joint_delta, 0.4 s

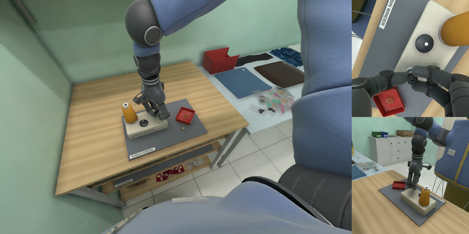R joints 122 23 -111 133 -65 16 167, 522 -25 92, 1 0 -100, 85 52 1, 6, tips 0 -16 158, 15 12 159, -15 13 161. Torso joints 515. Camera 130 -21 546, 61 -14 -78, -23 -97 0

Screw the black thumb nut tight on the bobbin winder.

R506504506501497510510503t500498500i500502500m500502500
